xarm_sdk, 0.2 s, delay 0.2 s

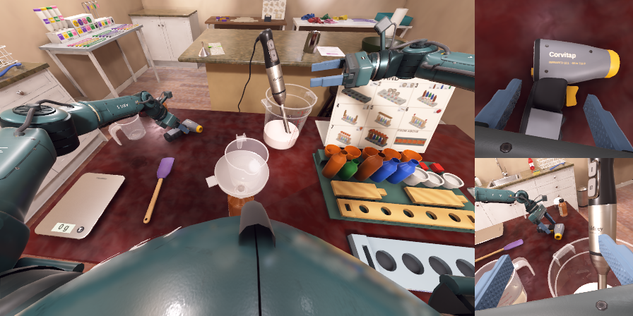R 607 -177 321, 23 94 -26, 97 -24 0, 100. L 678 325 36, 42 -29 -86, -58 -82 0, 74. Base. Head 5 50. Camera 106 7 514, 64 6 -76, 9 -100 0
right.set_servo_cartesian([607.0, -177.5, 321.1, 179.7, -74.7, 76.5])
right.set_gripper_position(773)
left.set_servo_cartesian([678.3, 325.5, 36.3, -179.7, -30.8, -35.3])
left.set_gripper_position(571)
base.move(0.0, 0.0, 0.0)
head.move(5.0, 49.7)

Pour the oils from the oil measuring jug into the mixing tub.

right.set_servo_cartesian([606.8, -177.5, 321.1, 179.7, -74.7, 76.5])
left.set_servo_cartesian([658.9, 322.7, 92.0, -181.7, -35.7, -38.9])
base.move(0.0, 0.2, 0.0)
